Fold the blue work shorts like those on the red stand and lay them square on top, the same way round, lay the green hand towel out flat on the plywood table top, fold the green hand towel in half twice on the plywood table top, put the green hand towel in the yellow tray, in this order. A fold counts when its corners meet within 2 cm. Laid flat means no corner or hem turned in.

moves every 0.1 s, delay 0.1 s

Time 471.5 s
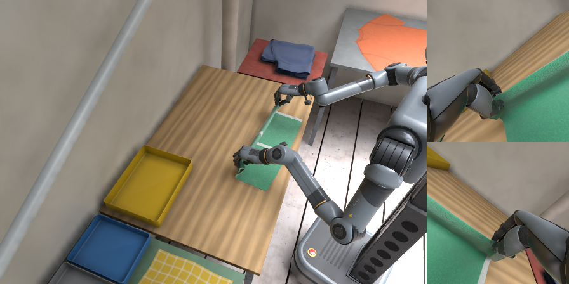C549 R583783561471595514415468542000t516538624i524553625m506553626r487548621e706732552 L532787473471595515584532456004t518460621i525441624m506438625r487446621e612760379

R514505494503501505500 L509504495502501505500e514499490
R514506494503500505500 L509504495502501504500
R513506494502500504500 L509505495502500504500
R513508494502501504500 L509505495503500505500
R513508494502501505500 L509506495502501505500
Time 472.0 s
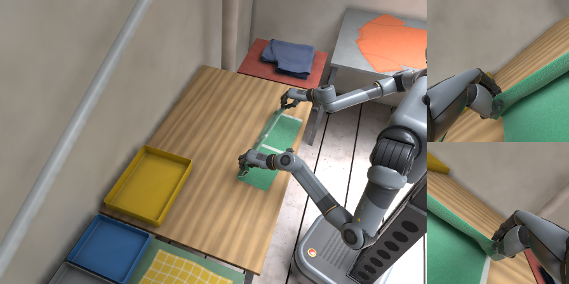C549 R590785558463591519419459541000t516538624i524553625m506553626r487548621e715737547 L537789470464591519581541458004t518460620i525441624m506438625r487446621e620760374

R513509494502500505500 L509506495502501505500
R513508495503500505500e515510486 L509506495503501505500
R512509495502501504500e514509486 L509507495503500504500
R512510495502500504500e513510484 L508508496502500504500
R511511495502500504500 L508508496502501504500
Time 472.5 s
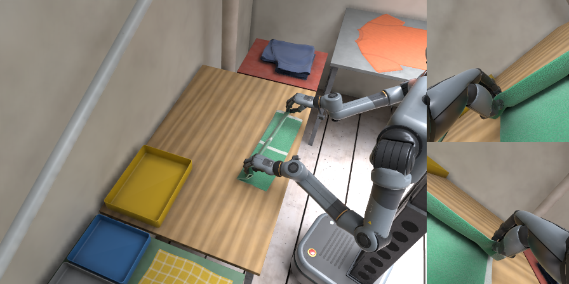C549 R596790554456587523423450540000t516538624i524553625m506554626r487548621e723743539 L542792468456587524576550459003t518459620i525441624m506438625r487446621e631760373

R510512495502500504500 L508509496502501503500
R509512496502500504500 L507509496502500503500
R509512496502500503500 L506510496502500503500
R508511497501500503500 L506509497502501503500
R506510497501500503500 L505509497501501503500
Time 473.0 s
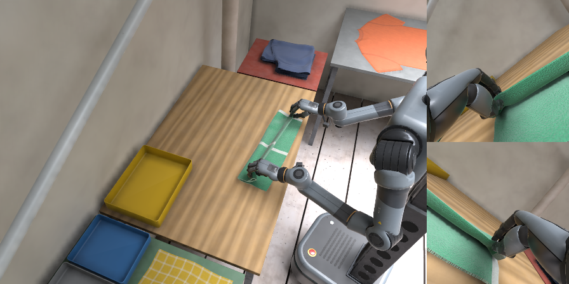C549 R601796552450583526426444538000t516538624i524553625m506554626r487548621e729750528 L545796466451583527573556461003t518459620i525441624m506438625r487446621e641761375

R505509498501500502500 L504507498e507500502
R504507499 L503505498501500501500e500499497
L501503499
hold
R500500500
